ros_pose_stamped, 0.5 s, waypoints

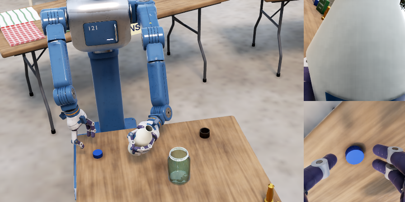R 641 -116 80, -4 21 -98, -80 58 16, 49, tips 0 -33 145, 12 33 146, -12 33 146. L 811 72 136, 82 -57 -6, -47 -73 49, 0, tips 0 11 141, 12 -2 142, -12 -2 143. Camera 2015 -7 1149, -83 10 -55, 15 99 -4
right_pose: {position: {x: 0.6405, y: -0.1161, z: 0.0803}, orientation: {x: -0.449, y: 0.887, z: 0.103, w: 0.031}}
right_gripper: {position: 0.0488}
right_thumb: {thumb_x: 0.0000, thumb_y: -0.0330, thumb_z: 0.1452}
right_index: {index_x: 0.0115, index_y: 0.0330, index_z: 0.1465}
right_middle: {middle_x: -0.0115, middle_y: 0.0329, middle_z: 0.1465}
left_pose: {position: {x: 0.8105, y: 0.0721, z: 0.1357}, orientation: {x: 0.726, y: -0.033, z: 0.581, w: 0.365}}
left_gripper: {position: 0.0000}
left_thumb: {thumb_x: 0.0000, thumb_y: 0.0107, thumb_z: 0.1409}
left_index: {index_x: 0.0115, index_y: -0.0019, index_z: 0.1425}
left_middle: {middle_x: -0.0115, middle_y: -0.0020, middle_z: 0.1427}

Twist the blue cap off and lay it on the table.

right_pose: {position: {x: 0.6170, y: -0.1719, z: 0.1245}, orientation: {x: -0.361, y: 0.891, z: 0.264, w: 0.071}}
right_gripper: {position: 0.0515}
right_thumb: {thumb_x: 0.0000, thumb_y: -0.0347, thumb_z: 0.1453}
right_index: {index_x: 0.0115, index_y: 0.0341, index_z: 0.1466}
right_middle: {middle_x: -0.0115, middle_y: 0.0339, middle_z: 0.1466}
left_pose: {position: {x: 0.8108, y: 0.0720, z: 0.1360}, orientation: {x: 0.728, y: -0.030, z: 0.580, w: 0.365}}
left_thumb: {thumb_x: 0.0000, thumb_y: -0.0061, thumb_z: 0.1330}
left_index: {index_x: 0.0115, index_y: 0.0075, index_z: 0.1391}
left_middle: {middle_x: -0.0115, middle_y: 0.0071, middle_z: 0.1385}
